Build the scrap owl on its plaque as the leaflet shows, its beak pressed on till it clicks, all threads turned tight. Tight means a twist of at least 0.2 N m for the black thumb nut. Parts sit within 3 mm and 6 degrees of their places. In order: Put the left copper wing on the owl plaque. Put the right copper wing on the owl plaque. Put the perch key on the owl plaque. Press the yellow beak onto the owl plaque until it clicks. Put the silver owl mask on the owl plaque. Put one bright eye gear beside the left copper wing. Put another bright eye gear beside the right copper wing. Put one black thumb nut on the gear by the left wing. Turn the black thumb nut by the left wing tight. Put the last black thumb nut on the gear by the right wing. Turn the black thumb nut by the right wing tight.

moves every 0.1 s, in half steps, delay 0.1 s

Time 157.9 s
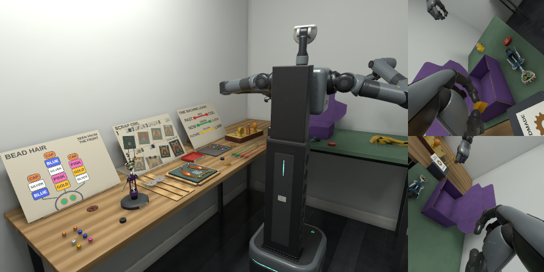C515 R762551663530591530446490584014t518525607i526568609m506543575r487540566e747546551 L654593737527591531409513539004t517469607i525442609m506455563r486458557e541540697

B494500500
L500498500500500500500 B484500500
B473500500
B462500500
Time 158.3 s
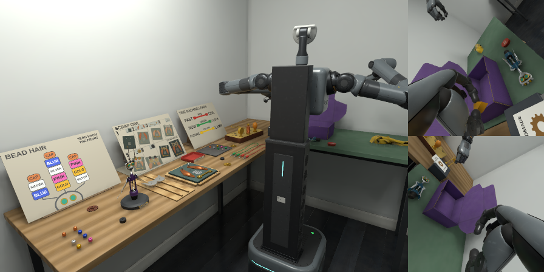C515 R761552661530591529446491584014t518525607i526568609m506543575r487540566e746546549 L652593734527592530409513540004t517469607i525442609m506455563r486458557e539540695

L494496494 B453500501
B446500501
B441500500
B437500500
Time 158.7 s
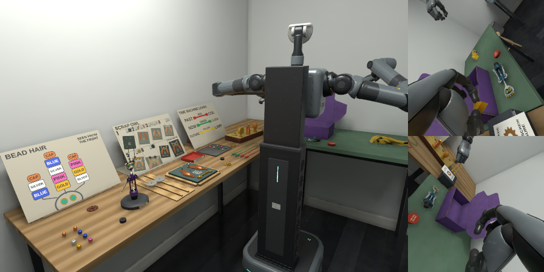C515 R747551642530591530446491583014t518525607i526568609m506543575r487540566e734546533 L638593716527591531409513540004t517469607i525442609m506455563r486458557e527540679

B435500500
B435500501
B438500501
B443500500
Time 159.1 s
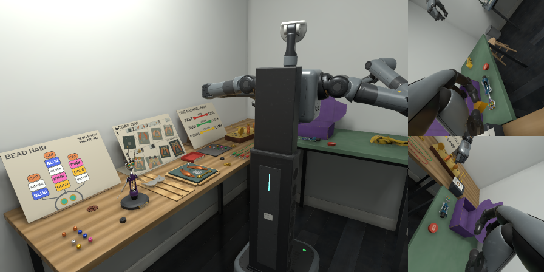C515 R730551619530590530446490583014t518525607i526568609m506543575r487540566e718546510 L621593693527591531409513540004t517469607i525442609m506455563r486458557e510540655

B449500500
B457500500
B467500500
B477500500
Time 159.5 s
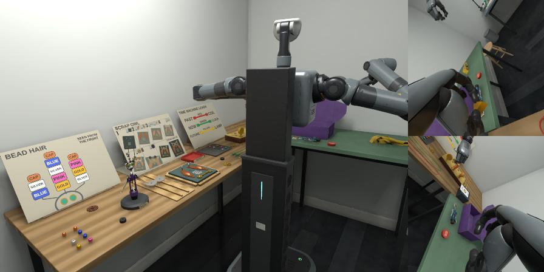C515 R717551602530590530446490583014t518525607i526568609m506543575r487540566e704546491 L609593675527591531409513540004t517469607i525442609m506455563r486458557e497540637

B488500500
B497500502
B501500506
B501500513
